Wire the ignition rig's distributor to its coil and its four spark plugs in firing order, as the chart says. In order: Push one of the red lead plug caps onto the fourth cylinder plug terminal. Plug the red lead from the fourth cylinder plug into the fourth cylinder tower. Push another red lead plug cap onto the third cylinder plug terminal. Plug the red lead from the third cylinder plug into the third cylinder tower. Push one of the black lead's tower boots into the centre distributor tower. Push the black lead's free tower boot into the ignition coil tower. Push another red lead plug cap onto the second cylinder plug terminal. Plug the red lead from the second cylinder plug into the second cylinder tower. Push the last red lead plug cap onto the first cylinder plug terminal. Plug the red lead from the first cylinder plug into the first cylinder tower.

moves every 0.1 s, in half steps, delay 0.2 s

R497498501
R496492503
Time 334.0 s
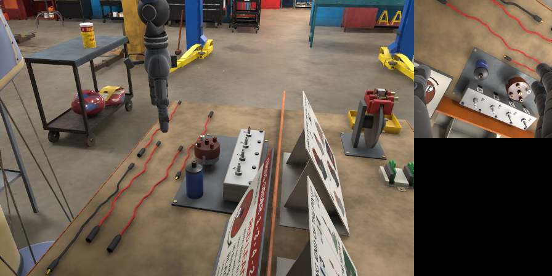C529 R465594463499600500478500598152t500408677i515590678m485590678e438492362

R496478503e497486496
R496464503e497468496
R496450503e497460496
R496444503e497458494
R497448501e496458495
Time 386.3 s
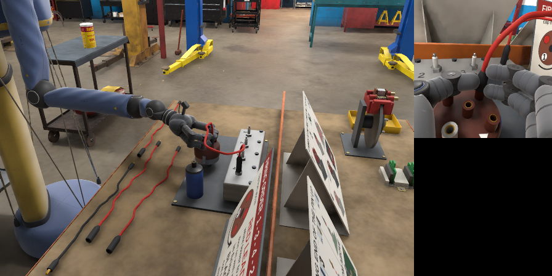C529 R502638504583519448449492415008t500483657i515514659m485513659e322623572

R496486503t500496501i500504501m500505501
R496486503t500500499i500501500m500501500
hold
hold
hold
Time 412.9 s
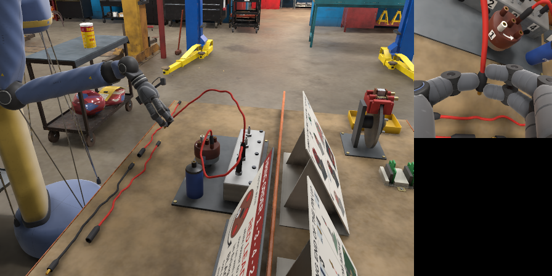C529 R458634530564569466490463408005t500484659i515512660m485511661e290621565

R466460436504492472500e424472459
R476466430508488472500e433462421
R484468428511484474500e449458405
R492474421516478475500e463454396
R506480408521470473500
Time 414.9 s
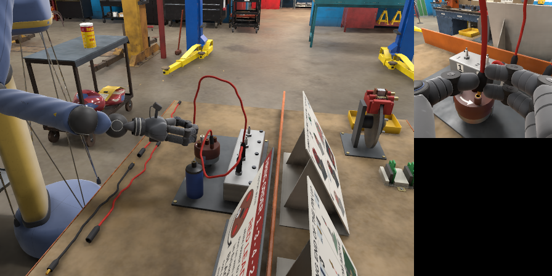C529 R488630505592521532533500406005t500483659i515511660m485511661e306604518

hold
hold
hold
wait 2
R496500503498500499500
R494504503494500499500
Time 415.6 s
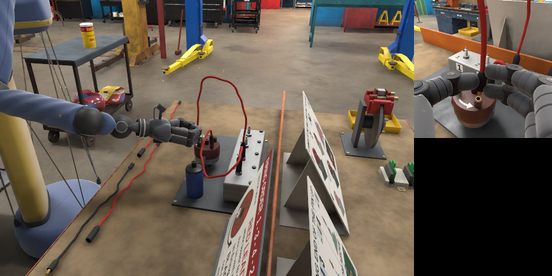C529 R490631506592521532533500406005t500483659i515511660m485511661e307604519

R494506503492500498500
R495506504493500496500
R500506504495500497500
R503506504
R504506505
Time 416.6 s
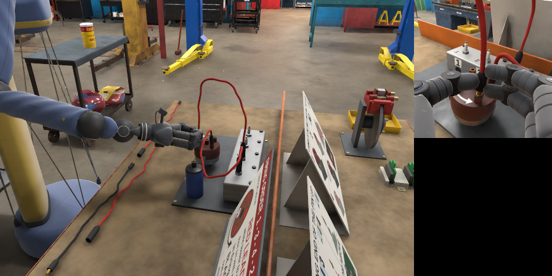C529 R490636507593521531533494406005t500483659i515511660m485511661e308605520

Rt500517489i500486492m500484491
hold
hold
R496504500
R496510500501500503500e505494491
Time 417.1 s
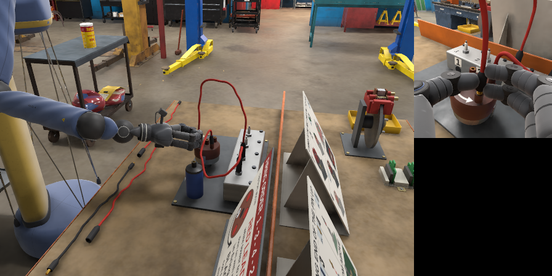C529 R490636507593521531533494406005t500483659i515511660m485511661e308605520

R497514501e506496492
R496514500e506498497
R496518500e506500501
R497518501e506500501
R496514500e504500500
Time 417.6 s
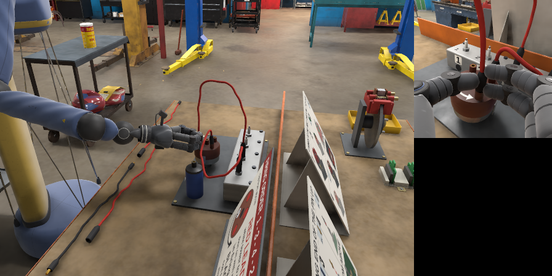C529 R490638507593522531533495406005t500483659i515511660m485511661e309604519

Re503500499
hold
hold
R496504500m500485491
R496498500t500512493i500493495m500491494
R497494501t500500497i500504498m500504497
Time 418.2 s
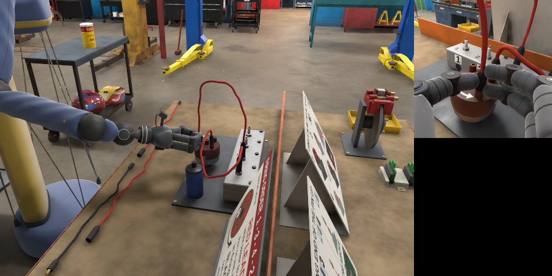C529 R490638507592522531533495406005t500483659i515511660m485511661e309604519

R497492501t500492501i500513500m500512499
R496490500t500490502i500513501m500514500
R496486500t500490502i500511501m500511501
R497486501t500496499i500504500m500505500
R499488502i500501500m500501500
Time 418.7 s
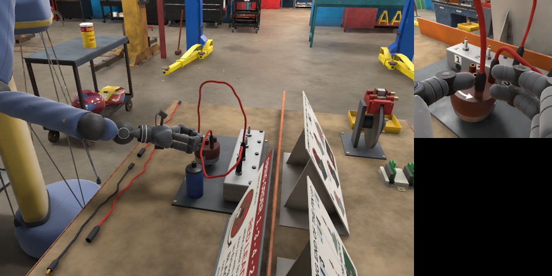C529 R490637506592522531533495406027t500474660i515524660m485524660e308604519

Rt500501499
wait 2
R497496501
hold
R493496501
R488494498
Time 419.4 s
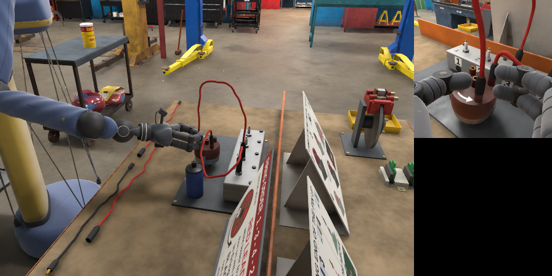C529 R490636507592522531533495406028t500474659i515525660m485525660e308604519

R476488494
R463484489
R453482486504500497500t500498500i500502500m500502500
R445480484508500498500
R441474484518502496500
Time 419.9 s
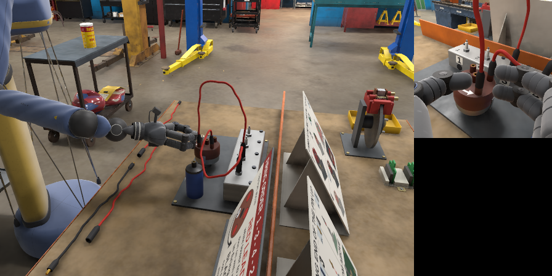C529 R483634504593522531533496406029t500474659i515525660m485525660e301603518

R438474480529504497500
R437472482538508500500
R436470479540516506500
R438474485535522514500
R443478492527528521500
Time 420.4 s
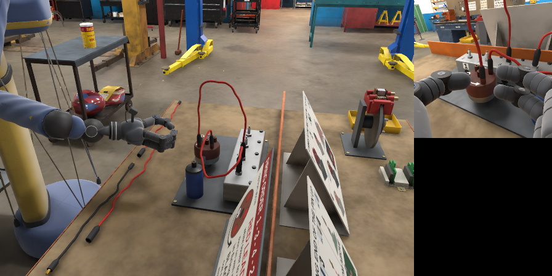C529 R466626498595515528525523406032t500472659i515527660m485527660e287606527

R453488499520536527500e452516560
R460500508514540528500
R466510516509542530500
R472516519507542529500
R475518521507544529500
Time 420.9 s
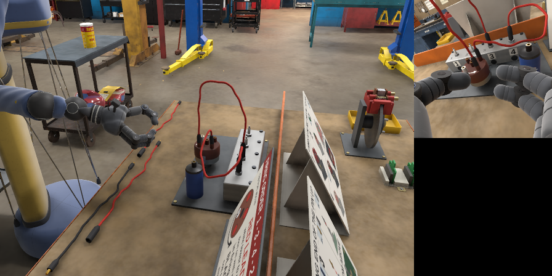C529 R453626497594535500485541410032t500472659i515527660m485527660e274611545

R475518521505546528500
R478518520506546526500
R480518521509544525500e535526578
R481516519508540523500e525514534
R482516517509538521500e518504501
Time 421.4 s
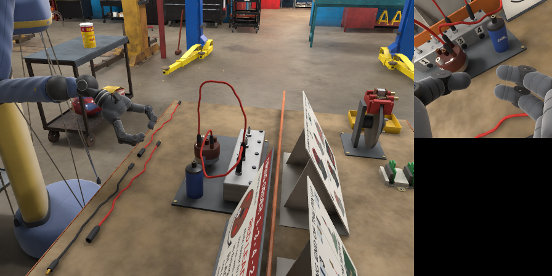C529 R446631501575558469441539429032t500472659i515527660m485527660e278618568

R483512514508534518500e522502485
R483514516512534516500e523496453
R479518518518538517500e526486405
R474520518525540518500e538482391
R471522516530538516500e547494441
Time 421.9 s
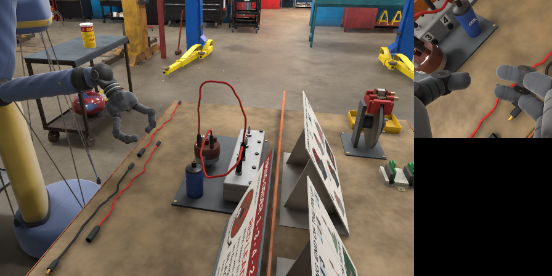C529 R440636505552573456416535459032t500472659i515527660m485527660e283618561

R472522514535534514500e559514513
R476520515538528514500e571532584
R476518515539522512500e585534616
R475518512538518509500e597526620
R478518511539514507500
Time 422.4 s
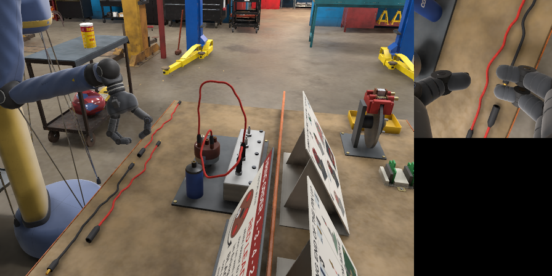C529 R432643508531591472405531496032t500472659i515527660m485527660e298623573

R477522508536512508500
R478526507536510508500
R482530504530508507500
R489532503520504504500
R492530502510502503500
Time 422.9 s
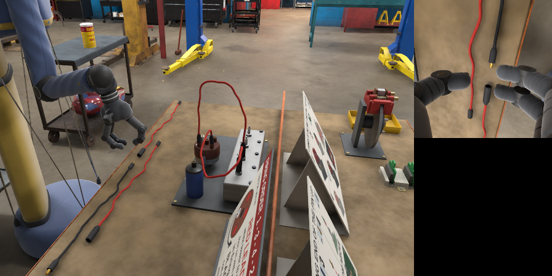C529 R426650511524597502404524516032t500472659i515527660m485527660e322625595

R496522503504500502500
R497514501
hold
hold
hold
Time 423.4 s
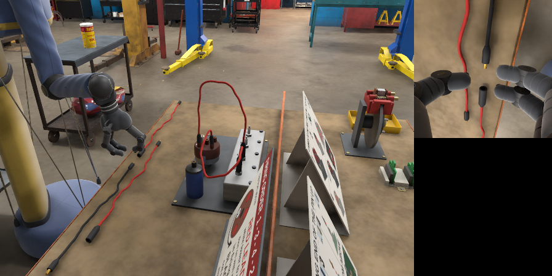C529 R425656512523597507404522517032t500472659i515527660m485527660e325624598

R499504497504500505500t500502500i500499500m500499500
R502512492510500510500t500504499i500498499m500498499
R504522484516500517500t500502500i500499500m500499500
R504532480520500522500t500503499i500498499m500498499
R503532481517500518500t500504498i500497499m500497499
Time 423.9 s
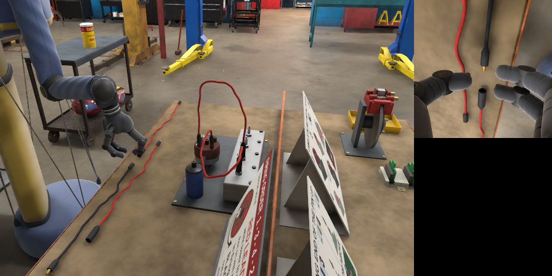C529 R426660510515598513403513519028t500475658i515525660m485526660e327624589

R501528489513500514500i500496499m500496499
R499524497t500498501i500501501m500501501
R497520501i500501501m500501501
R497514501500500500500
R498508499
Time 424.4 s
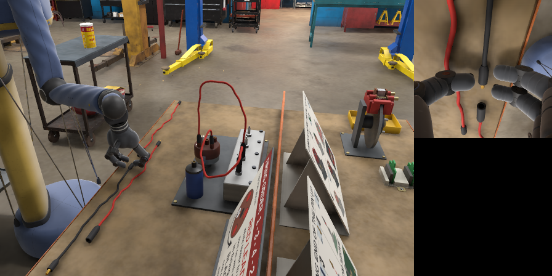C529 R426669507504597523402500519026t500475658i515524660m485524660e332623581

R498502499
hold
Ri500501501
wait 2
R497500501
R495500502t500504500i500497501m500496500
Rt500505500i500496501m500495500
R497500501t500505500
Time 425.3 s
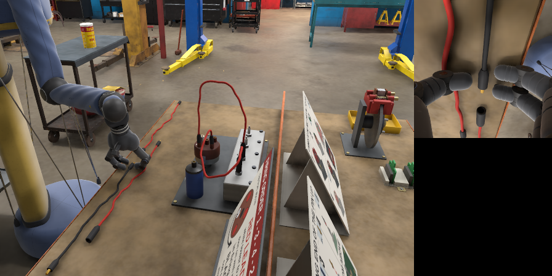C529 R426670507504597523402499519027t500474658i515524659m485524660e332623581

Rt500503500i500496501m500495500
Rt500503500i500496501m500495500
Rt500503500m500495500
Rt500503500i500497501m500495500
Rt500504500i500497501m500495500
